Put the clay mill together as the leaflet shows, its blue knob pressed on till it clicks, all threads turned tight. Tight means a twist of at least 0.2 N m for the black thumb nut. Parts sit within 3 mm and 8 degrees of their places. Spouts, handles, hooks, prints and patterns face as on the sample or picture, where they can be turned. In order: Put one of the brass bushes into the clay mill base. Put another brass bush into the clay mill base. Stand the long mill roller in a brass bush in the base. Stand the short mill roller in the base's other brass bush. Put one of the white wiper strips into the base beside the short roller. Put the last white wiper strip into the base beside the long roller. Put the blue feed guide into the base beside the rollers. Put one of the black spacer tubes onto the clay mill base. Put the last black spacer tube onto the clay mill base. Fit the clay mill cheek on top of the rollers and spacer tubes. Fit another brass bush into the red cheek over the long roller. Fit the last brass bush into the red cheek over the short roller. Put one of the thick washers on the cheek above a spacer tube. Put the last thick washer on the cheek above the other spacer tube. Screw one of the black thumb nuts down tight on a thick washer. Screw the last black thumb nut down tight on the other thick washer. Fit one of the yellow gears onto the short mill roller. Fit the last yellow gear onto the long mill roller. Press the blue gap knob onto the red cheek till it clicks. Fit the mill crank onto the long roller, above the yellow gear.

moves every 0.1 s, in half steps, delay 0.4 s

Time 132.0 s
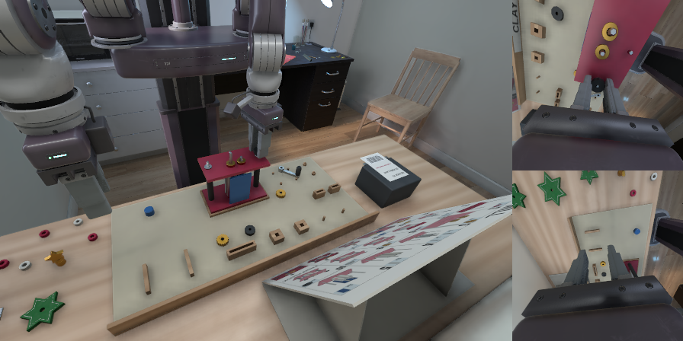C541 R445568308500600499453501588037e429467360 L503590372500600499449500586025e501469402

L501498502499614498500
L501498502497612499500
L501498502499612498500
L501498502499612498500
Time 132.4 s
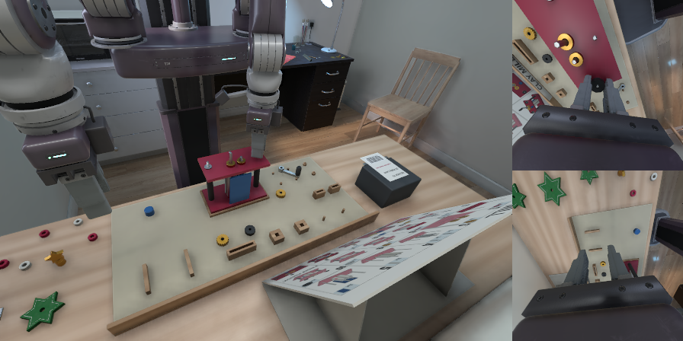C541 R445568308500600499453501588037e429467360 L503590372500600500528500596025e501469402

L501498502500612500500
L501498502499612498500
L501496502499612498500
L501496502499612498500
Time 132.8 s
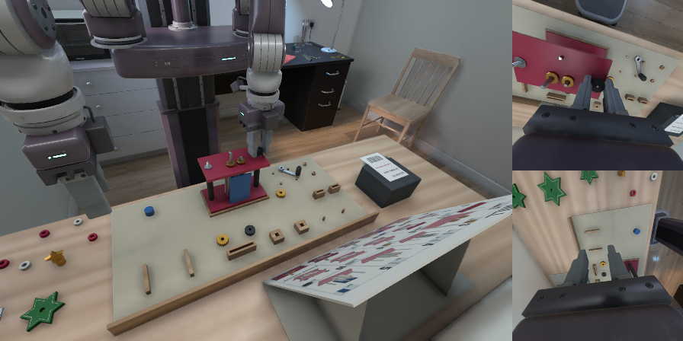C541 R445568308500600499453501588037e429467360 L503590372500600500591501542025e501469402

L501496502499612498500
L501496502497614499500
L501496502497612499500
L501496502497610499500
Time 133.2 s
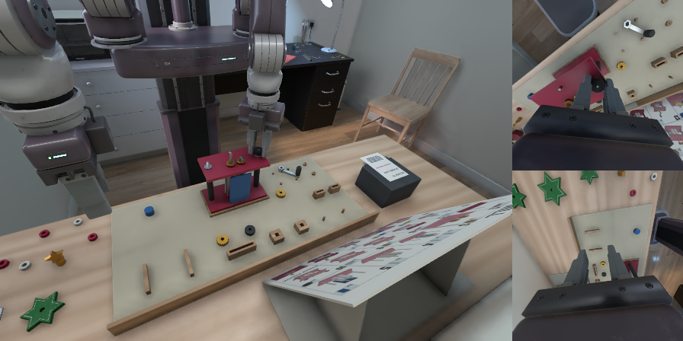C541 R445568308500600500453501588037e429467360 L503590372499600500592501462025e502469402

L499496503497612497500
L499496503497612497500
L499496503497612499500
L499496503498612501500
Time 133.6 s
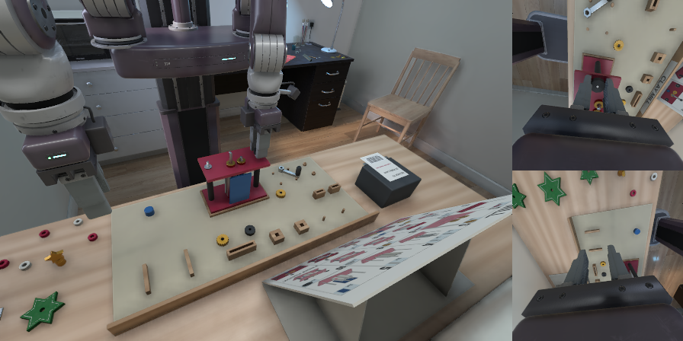C541 R445568308500600499453501588037e429467360 L503590372499600500533501406025e502469402

L499496503497612499500
L499496503497612499500
L499496503500604500500
L499496503500566500500
